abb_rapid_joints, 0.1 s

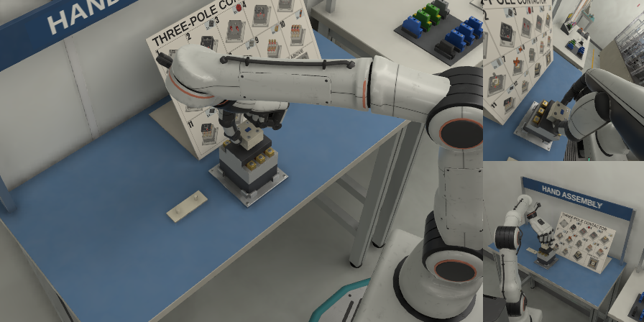R joints -12 7 93 -75 125 80, 516 -32 159, 1 -1 -100, -36 -93 1, 21, tips 21 38 176, 22 96 178, 10 64 89, -14 60 80, -31 59 72. Torso joints 337. Base. Camera 148 713 1115, 28 -55 -79, -89 -45 0
MoveAbsJ [-12.0,6.8,93.3,-75.3,124.9,79.6], vmax, fine, tool0;
g_MoveTo 21.4;
Set_thumb [20.9,37.5,176.3];
Set_index [21.8,96.1,177.8];
Set_middle [9.5,64.3,88.9];
Set_ring [-14.2,60.5,79.9];
Set_little [-31.1,59.3,72.3];
Set_torso [336.6];
Set_base [0.0,0.0,0.0];

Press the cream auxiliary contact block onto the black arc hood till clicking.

MoveAbsJ [-11.7,6.9,93.1,-75.0,125.0,79.3], vmax, fine, tool0;
g_MoveTo 6.4;
Set_thumb [23.6,67.5,167.2];
Set_index [26.0,66.2,168.6];
Set_middle [9.5,64.4,88.8];
Set_ring [-14.9,60.2,80.2];
Set_little [-30.4,59.0,72.5];
Set_base [0.0,0.1,0.0];
